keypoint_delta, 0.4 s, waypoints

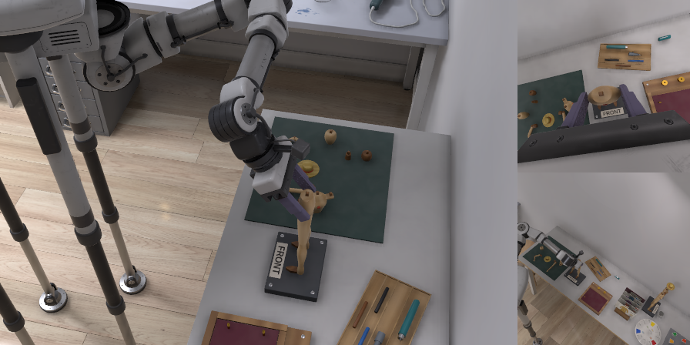R 79 865 714, 57 81 -13, -22 0 -98, 56. Base. Camera 1098, -1 74 67, 100 1 0

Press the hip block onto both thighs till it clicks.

R500507500497500490502500510 B500500500
